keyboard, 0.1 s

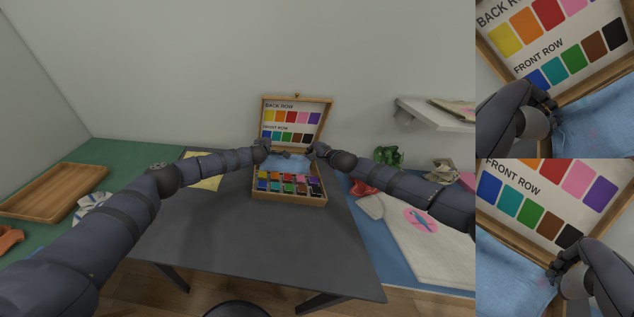R 330 497 567, -12 90 42, 8 -41 91, 0, tips 14 48 121, 22 52 124, 4 55 125, -10 43 56, -22 42 51. L 145 495 592, 24 90 37, -18 42 -89, 0, tips 18 -48 121, 19 -60 127, 3 -46 121, -10 -43 56, -22 -42 51. Base. Head 5 42. Camera 1371, 0 67 74, 100 0 0

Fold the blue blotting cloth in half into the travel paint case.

R> f5 w2 L> d1 f5 w2
